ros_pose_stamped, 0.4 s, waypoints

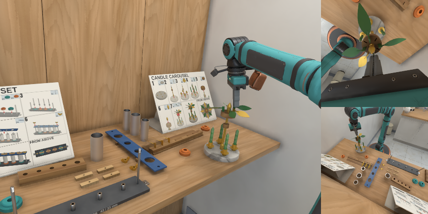R 414 -252 233, -14 -10 -98, 61 -80 0, 1. Camera 56 700 517, 59 -74 -32, -77 -64 8
pose: {position: {x: 0.4138, y: -0.2516, z: 0.2331}, orientation: {x: 0.944, y: 0.318, z: -0.084, w: 0.026}}
gripper: {position: 0.0006}

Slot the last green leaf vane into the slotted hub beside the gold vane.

pose: {position: {x: 0.4139, y: -0.2516, z: 0.2239}, orientation: {x: 0.944, y: 0.317, z: -0.084, w: 0.026}}
gripper: {position: 0.0000}
